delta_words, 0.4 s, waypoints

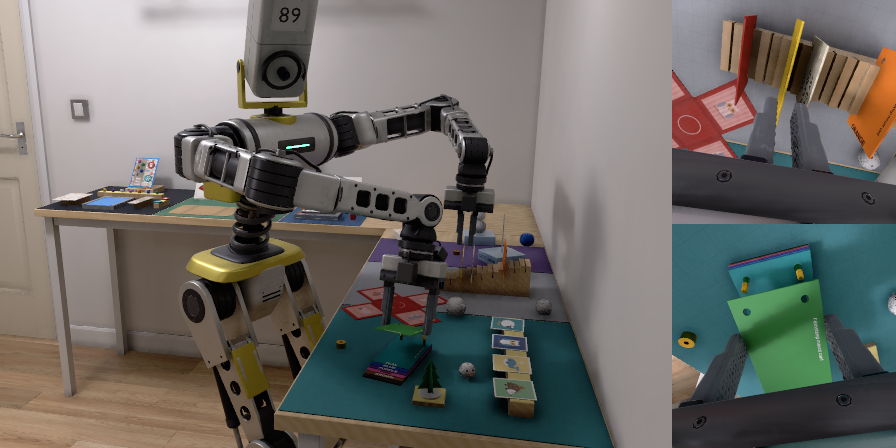R 129 451 1069, -13 96 -24, 89 0 -46, 69. L 302 386 1417, -4 100 1, 98 4 -21, 14. Base. Camera 512, 0 24 97, 100 0 0

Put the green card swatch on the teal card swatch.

R right 5 down 7 away 9 tipaway 0 close 10 L down 6 tipaway 0 B500500500
